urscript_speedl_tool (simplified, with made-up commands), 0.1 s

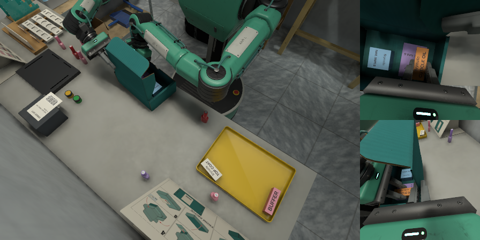R -271 619 568, 65 53 -55, -65 0 -76, 6. L -202 694 607, -26 92 -28, -73 0 69, 29. Base. Camera 752, -1 89 46, 100 1 0

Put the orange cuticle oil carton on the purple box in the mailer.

right: speedl(in_tool([0.000, 0.000, 0.000, 0.00, 0.00, 0.00]), a=5)
right: rq_move(255)
left: speedl(in_tool([-0.008, 0.000, 0.013, -0.06, -0.06, -0.02]), a=5)
left: rq_move(153)
set_base([0.000, 0.000, 0.00])
